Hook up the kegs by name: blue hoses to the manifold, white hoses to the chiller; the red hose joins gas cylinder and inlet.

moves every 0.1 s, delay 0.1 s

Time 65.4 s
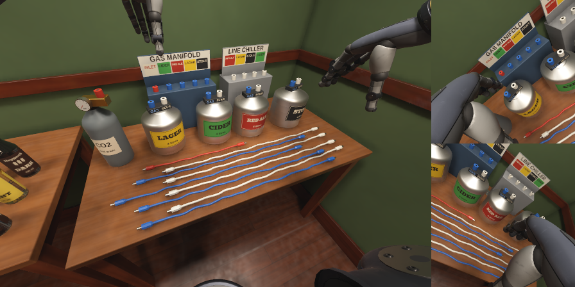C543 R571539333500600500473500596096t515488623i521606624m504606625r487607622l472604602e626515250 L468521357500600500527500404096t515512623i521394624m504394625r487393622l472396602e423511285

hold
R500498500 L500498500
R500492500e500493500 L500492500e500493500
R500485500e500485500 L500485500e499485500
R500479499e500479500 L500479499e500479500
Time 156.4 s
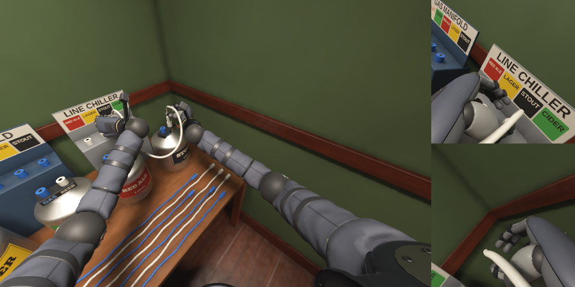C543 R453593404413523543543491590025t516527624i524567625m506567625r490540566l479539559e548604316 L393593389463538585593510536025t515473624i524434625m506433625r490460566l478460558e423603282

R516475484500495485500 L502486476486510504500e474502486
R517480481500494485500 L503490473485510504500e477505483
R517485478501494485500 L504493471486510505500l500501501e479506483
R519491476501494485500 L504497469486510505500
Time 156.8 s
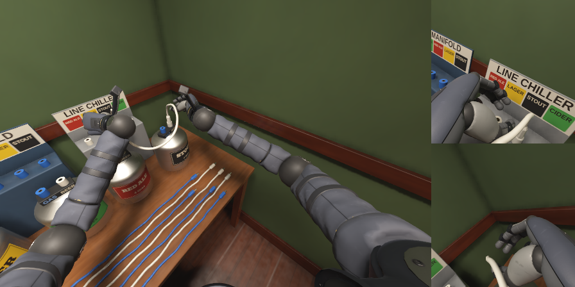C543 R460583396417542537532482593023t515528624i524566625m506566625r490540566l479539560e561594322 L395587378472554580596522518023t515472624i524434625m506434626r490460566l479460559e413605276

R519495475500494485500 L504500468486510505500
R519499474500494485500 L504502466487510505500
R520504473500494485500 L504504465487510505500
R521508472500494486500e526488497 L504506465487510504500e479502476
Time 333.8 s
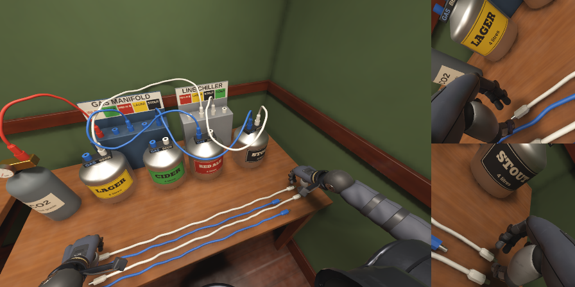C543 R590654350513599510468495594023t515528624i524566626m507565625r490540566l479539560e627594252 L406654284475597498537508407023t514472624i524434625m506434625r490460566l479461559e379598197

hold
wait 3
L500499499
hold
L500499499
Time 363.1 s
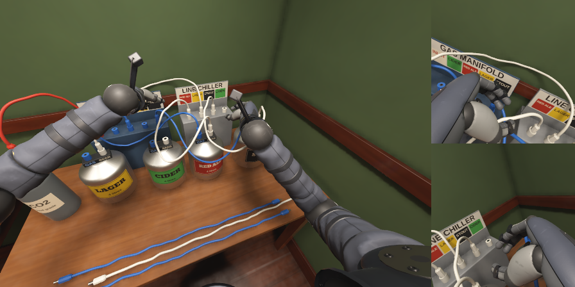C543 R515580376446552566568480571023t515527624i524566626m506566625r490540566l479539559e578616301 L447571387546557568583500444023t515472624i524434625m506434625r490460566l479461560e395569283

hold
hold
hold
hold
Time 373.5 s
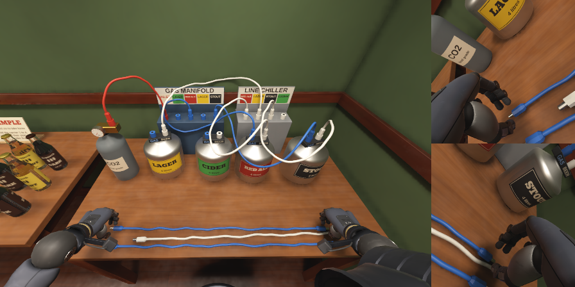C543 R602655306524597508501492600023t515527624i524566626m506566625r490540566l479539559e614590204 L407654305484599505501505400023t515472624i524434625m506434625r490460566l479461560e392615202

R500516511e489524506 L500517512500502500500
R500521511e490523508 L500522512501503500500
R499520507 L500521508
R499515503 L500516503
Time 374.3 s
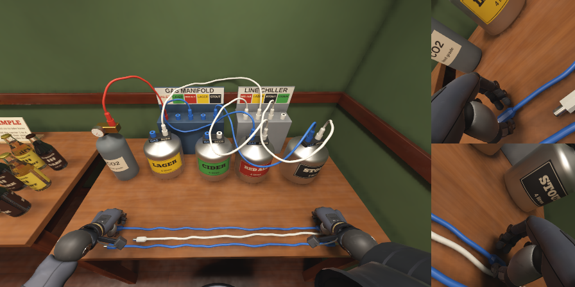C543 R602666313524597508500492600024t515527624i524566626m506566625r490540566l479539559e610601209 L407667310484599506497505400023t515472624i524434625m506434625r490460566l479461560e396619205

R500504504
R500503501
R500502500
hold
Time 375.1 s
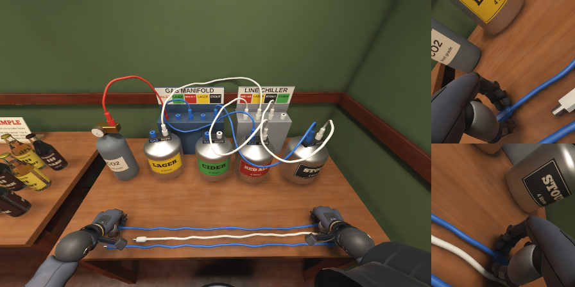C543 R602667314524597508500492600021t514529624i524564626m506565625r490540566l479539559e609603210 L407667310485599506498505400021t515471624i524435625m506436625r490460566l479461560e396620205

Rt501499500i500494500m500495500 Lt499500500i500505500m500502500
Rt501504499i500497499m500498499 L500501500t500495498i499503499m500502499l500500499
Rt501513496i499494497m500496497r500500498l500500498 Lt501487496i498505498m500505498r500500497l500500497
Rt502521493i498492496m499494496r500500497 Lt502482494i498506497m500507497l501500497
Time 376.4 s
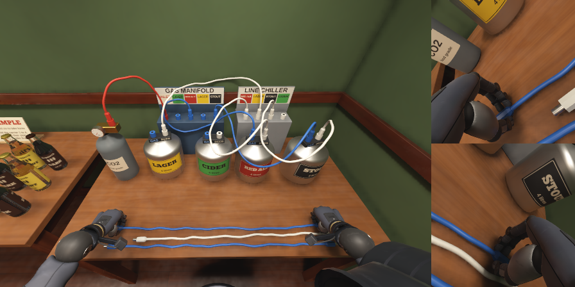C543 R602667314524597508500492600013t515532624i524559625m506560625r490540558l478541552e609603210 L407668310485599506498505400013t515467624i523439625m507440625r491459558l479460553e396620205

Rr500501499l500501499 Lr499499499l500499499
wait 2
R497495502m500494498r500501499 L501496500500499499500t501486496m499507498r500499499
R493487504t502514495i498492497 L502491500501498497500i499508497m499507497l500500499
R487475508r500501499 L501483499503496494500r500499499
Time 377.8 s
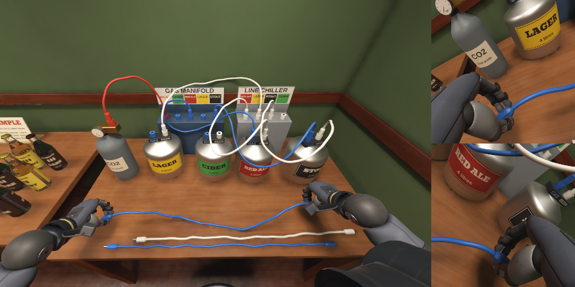C543 R585637322505600506498494600013t514532624i523559625m506560625r489543556l478542551e618601222 L407641310513597520523517404013t515467624i524440625m506440625r490457556l478458551e393616199

R483471507499498518500 L496467501506492490500
R482471508499498518500 L496466502506492490500
R482471508500498518500 L497467503506492490500
R481470508500499518500 L497467504506492490500
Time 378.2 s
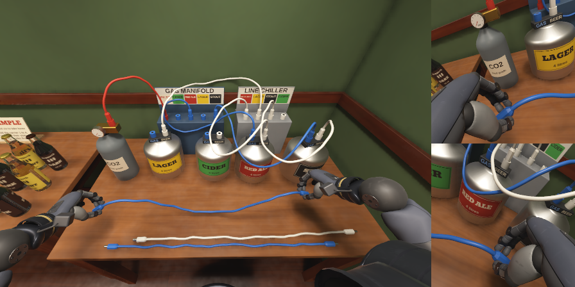C543 R576624325478597504496495600013t515532624i523559625m506560625r489543556l478542551e621599227 L406626311524592532537521410013t515467624i524440625m506440625r490457556l478458551e394616199

R479470509500500518500 L497468504507492490500
R477470510500501517500 L498469505507492490500
R476470511501501517500 L498470506507492490500
R474470513502502517500 L499471507507491491500
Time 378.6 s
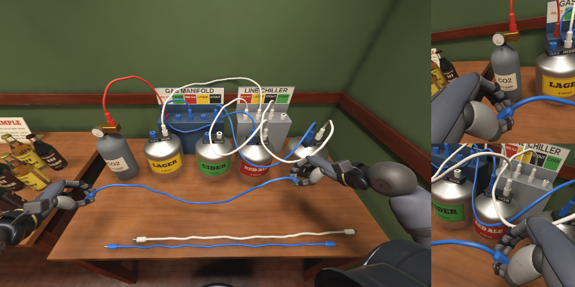C543 R566611329453588505498493600013t515532624i523559625m506560625r489543556l478542551e622601234 L405611313533583544551523417013t515467624i524440625m506440625r490457556l478458551e395619202

R474470514502503516500 L500471507507491491500
R472471515502503516500 L501472508507492491500
R471472517502504515500e502500528 L501473509508492491500
R470472519502506514500e503498532 L501474510508491491500
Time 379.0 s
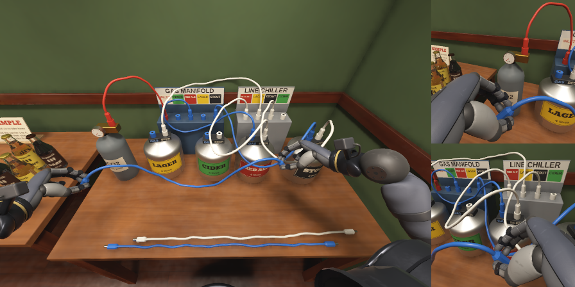C543 R553597335434574510504491600013t515532624i523559625m506560625r489543556l478542551e622603245 L405598317537573557565524428013t515467624i524440625m506440625r490457556l478458551e398622209

R469473520502507514500t501515496m499493497 L502475511508491491500
R468475521503507513500 L503476513508491491500
R468476522503508512500 L504478514508491491500
R468478524503510511500t502517494i499490496m500492496e484507544 L504480514508491491500
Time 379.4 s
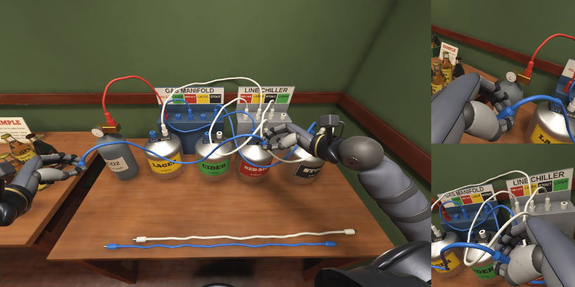C543 R540586344423561518514490598013t514532624i523559625m506560625r489543556l478542551e622602260 L406588322538562569576522439013t515467624i524440625m506440625r490457556l478458551e402625220

R467480526503511511500t502520493i499489496m500491496e473514547 L505481515508491491500
R467482527503511510500t502521493e463520548 L505482517508490492500t501485495
R467484529503512508500 L505484518508490492500
R468486530503513507500t502517494i498491497m500492497 L506486519508491492500
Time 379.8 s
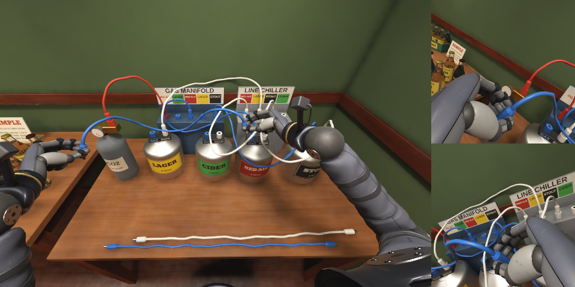C543 R524576357418547534533489594012t514532624i524559625m506560625r489543556l478542551e611606281 L408578330533546582587518455013t515467624i524440625m506440625r490457556l478458551e410628233

R468488531503514507500t502515495i498492497m500493497 L507487520509491492500
R469491531502515506500t502517494i498491497m499492497 L508489522509490492500e521500521
R471493532502515505500t502519493i498489496m499491496 L508491523508490492500e512497518
R473497533502516505500t502521493 L508493525508491493500e507496517
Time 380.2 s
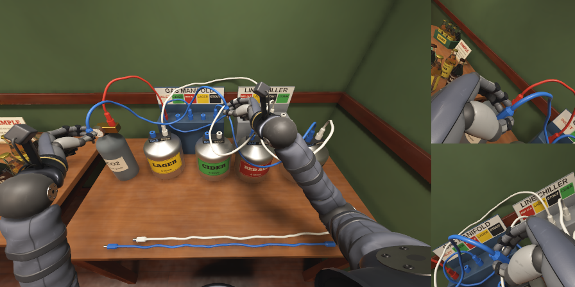C543 R512572370423538550551490585012t514532624i524559625m506560625r489543556l478542551e586614298 L411573339527533591594512468013t515467624i524440625m506440625r490457556l478458551e420629244

R474500534502517504500t502520493 L509496527508491493500e503495516
R476503534502517503500 L510498530507492494500e499492517
R479505534502517503500 L510501534505494495500e494489519
R482508534502517503500e462492511 L510505537503497498500e488486519
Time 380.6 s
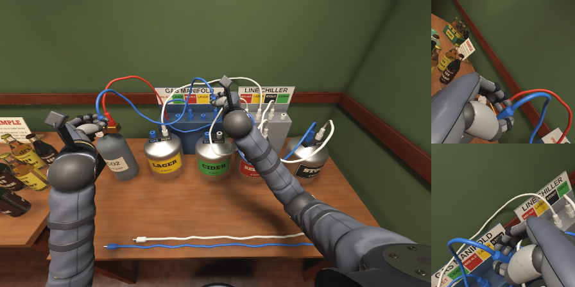C543 R500571387437532571573492568012t514533624i524559625m506560625r489543556l478542551e564615306 L415570353516519597598504483013t515467624i524440625m506440625r490457556l478458551e422627252

R484511533501517503500e473485516 L509509538e491487518
R488514532501518502500e481479519 L508514537t500484495i499508497e492488515
R494516531501518502500e479481515 L508519535t501482494i498509497m500508497e496490513
R499520528501518502500t502518494i497490496e475487508 L506524532t501480493i498510497m500509497e499493510
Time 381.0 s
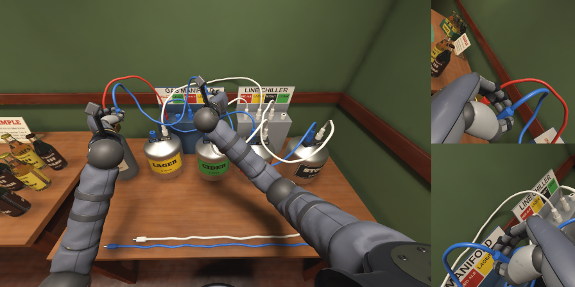C543 R494576402457528586588494546012t514533624i524559625m506560625r489543556l478542551e551609312 L418575370514517597599504485012t515467624i524440625m506440625r490457556l478458551e418621260

R502522524501517502500t502516495i498491497m500492497 L506527529t502479492i498511496m500510496e497493508
R505520519501515502500t502518494i498490496m500492496 L503527522e498496504
R506517514500512502500t503520493i498488496m499491496 L502524515t501483494i498510497m500508496e502500501
R506514509500507501500t502517494i498490496m499492496 L502518508t501485495i499508497
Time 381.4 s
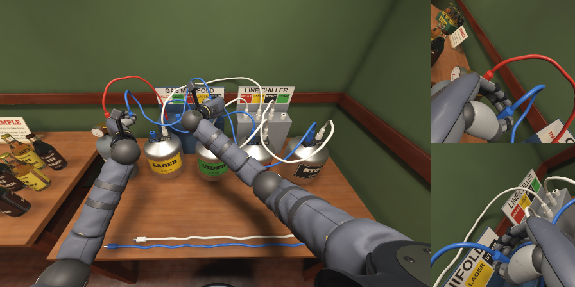C543 R496585412478526594597496524012t514532624i524559625m507560625r489543556l478542551e540604315 L420587381514517597599504485012t515466624i524440625m506440625r490457556l478458551e417618263

R505509506500503500500t502515495i498491497m499492497 L501511503t501486496m499507497
R503505503
L500501500
hold
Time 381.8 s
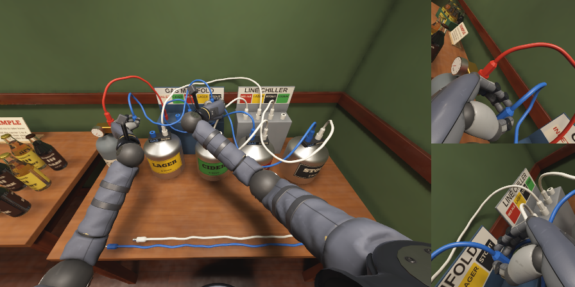C543 R497588415482526595598497519012t514532624i524559625m506560625r489543556l478542551e538603315 L421591383515517597599504485013t515467624i524440625m506440625r490457556l478458551e418619263

hold
R495502501
R489504502 L502500500
R482507503 L508502502e498497503
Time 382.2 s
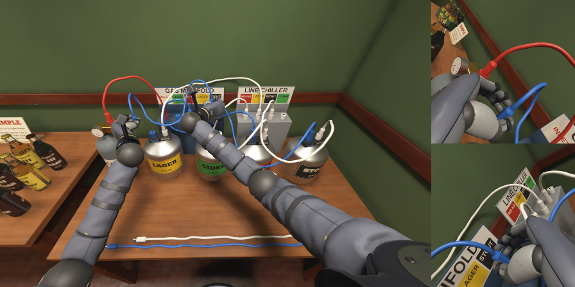C543 R496589415482526595598497519012t514532624i524559625m506560625r489543556l478542551e537603315 L421591383514517597599504485012t515467624i524440625m506440625r490457556l478458551e418619263

R479511504500500501500 L516506503500500501500e498496505
R480514503e486491501 L522513505500500502500e506499505
R484517502e492491503 L525519506500500502500e514503503
R492515502e497493503 L518518504
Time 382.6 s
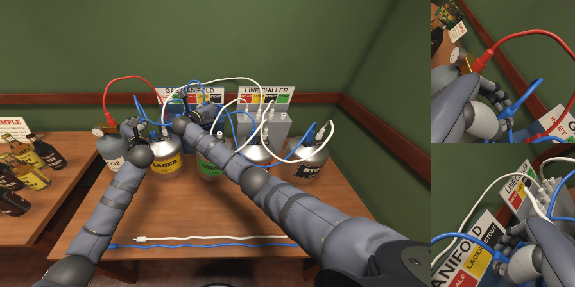C543 R488595417482526595598497519012t515532624i524559625m506560625r489543556l478542551e531599315 L428595385514518597599506485012t515467624i524440625m506440625r490457556l478458551e420618265

R497511501e500498501 L509515502
R499506500e500500500 L502510500
R499505500 L500506499
R500505500 L500505500
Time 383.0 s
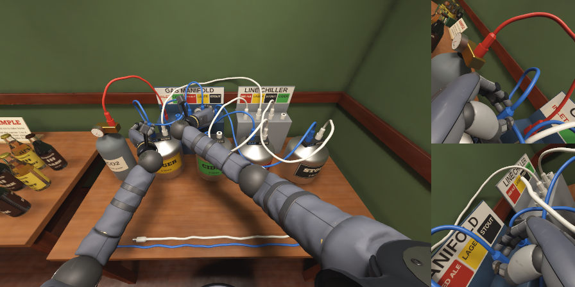C543 R486599417482526595598497519012t515532624i524559625m506560625r489543556l478542551e529598316 L432601386514518597599506485012t515467624i524440625m506440625r490457556l478458551e423620265

R500505499 L500505500
R500503500 L500503500
R500502500
hold
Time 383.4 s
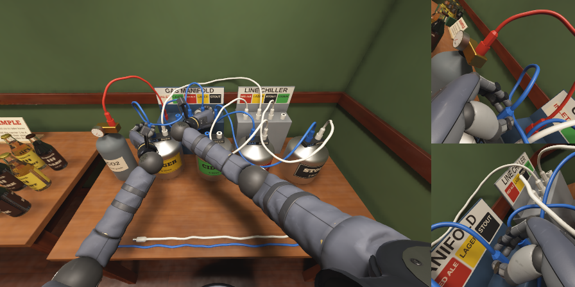C543 R486600417482526595598497519012t515532624i524559626m506559625r489543556l478542551e529598316 L432602386514517597599506485012t515467624i524440625m506440625r490457556l478458551e423620264

R500501500500500500500
Rt501517495m500493497 L500501500t501484495
R500504501t502527489i497485494m500488494r500500501 L500504500t503474489i497513495m500512494r500500501l501500501
R499508501t504540479i496478490m499481490e501498501 L501508501t505462480i496519492m499518490
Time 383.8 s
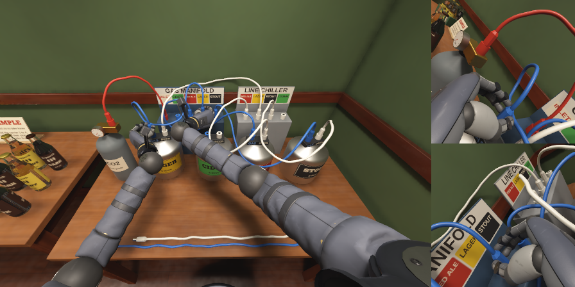C543 R486600417482525595598498519012t516532624i524560626m506559625r489543556l478542551e529598316 L431602386514517597599506485012t515467624i524440625m506440625r490457556l478458551e423620264

R498510501t505544475i495475488m499479488e501497502 L501510502t505458476i495523490m499521488
R498512503r500501499e499497502 L502512503t505459476i495524489r500499499
R498512504e499497501 L502512504l500500499
Re498499500 L501508504t504457475i491523490m501522489
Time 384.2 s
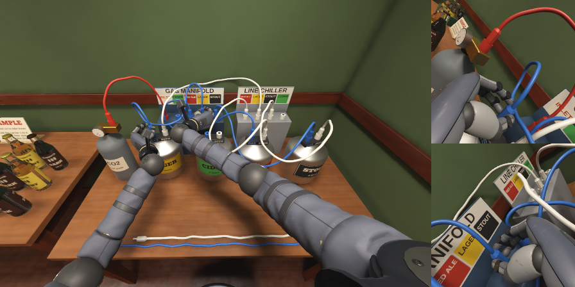C542 R485602418482524595598497519010t517534624i526559626m506559624r490543556l478542551e529597318 L432605387514517598599507485010t517465623i528440625m504441624r490457556l479458551e423621265

hold
Li495526489
Li501528488
hold
hold
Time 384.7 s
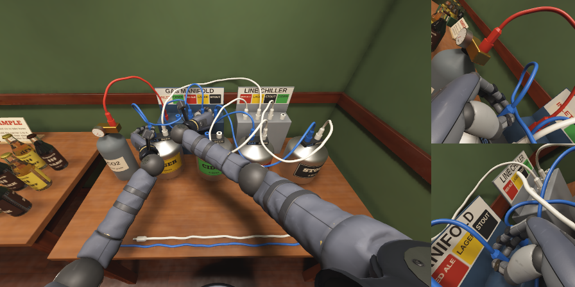C542 R486603418482525595598497519010t517534624i527559626m505559624r490543556l478542551e529597318 L431605386513517598599507485010t518463623i518437626m504440625r490457556l478458551e424621265

R500506503499499502500t504543474i492474487m500478488 L502504504497501501500t504457473i499528487m501523487
Rt504544473i492473487 L502504504496501503500t504456472i499529487
R499508503499500502500i492473486m500478487 L503506504
R498512503i493472486 L503509505
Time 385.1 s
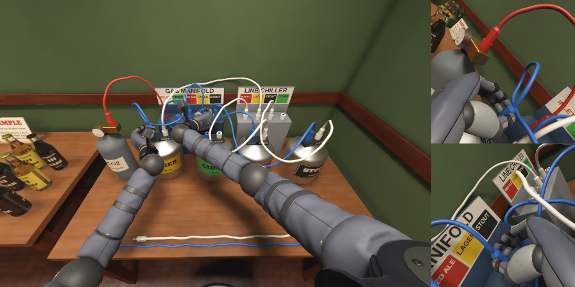C542 R486603418482524595598499519010t517534623i526560626m505559624r490543556l478542551e530597317 L431605386513519597598508485010t520464623i522438626m505441625r490457556l478458551e423621265

R497514504 L503511505
R497515505 L503512505i496530486m499524487
Re499499501 L503512506
Rt505544472i493473487m499477487
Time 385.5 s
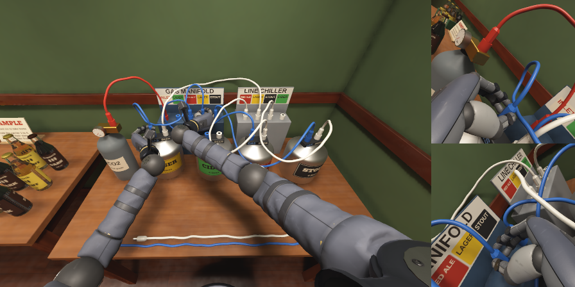C542 R485603419482523596598500519010t517535623i526560626m505559624r490543556l478542551e528597318 L432606387513519597598510485010t521463623i523437626m506441625r490457556l478458551e423621266

hold
hold
R498512505497499500500 L503511507497501500500
R498512506496499499500 L503512507495501500500
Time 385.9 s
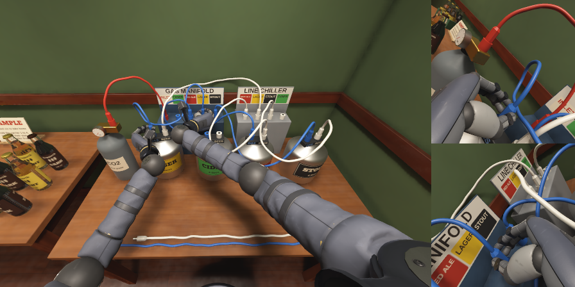C542 R485603419482523596598499519010t518535623i524561626m507560624r490543556l478542551e529596319 L432606387513519597598510485010t521463623i524438626m507440625r490457556l478458551e423621266

R497515506 L503514507
R496518506e496497500 L502518508497500500500
R496520507e496496501 L502520508
R497521508e498498500 L503521508
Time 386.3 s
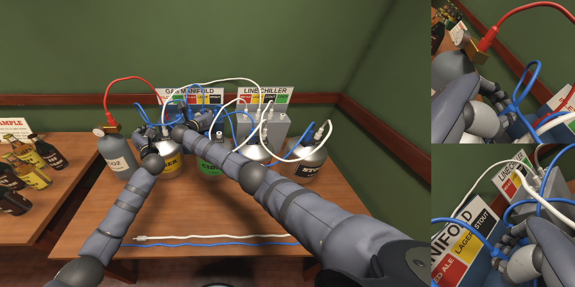C542 R485603419482525595598499519010t519536623i524561626m507560625r490543556l478542551e529596319 L432606388513522597598511485010t522463623i524437626m507440625r490457556l478458551e424621267

R496522508e497499500 L503522509
R496523508e497499500 L503522509
Re497500499
L502518510
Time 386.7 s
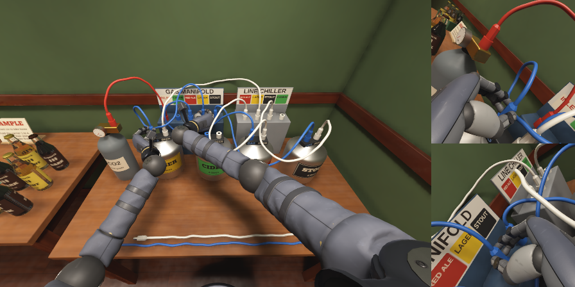C542 R485604420482524595598498519010t521537622i524562627m507560625r490543556l478542551e528594321 L431608388512522597598511485009t523462623i525437627m507440625r490457556l478458551e424621267

hold
hold
R498510504 L501509505
R500500501 L500500501
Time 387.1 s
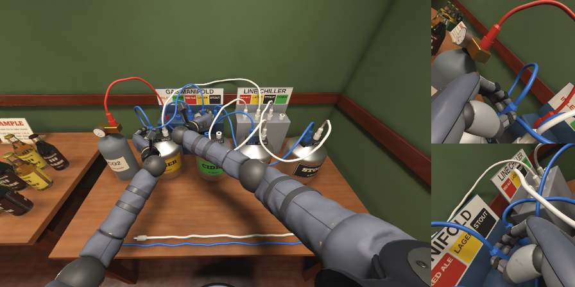C542 R485604420482524595598498519010t521537622i524562627m507560625r490543556l478542551e529594321 L431608388512522597598512485009t523462623i525437627m507440625r490457556l478458551e424621267

R500497500 L500496501
R500495500 L500494501e496497502
R500495500 Lt502456471i495529486m498524486
R500496500501500501500
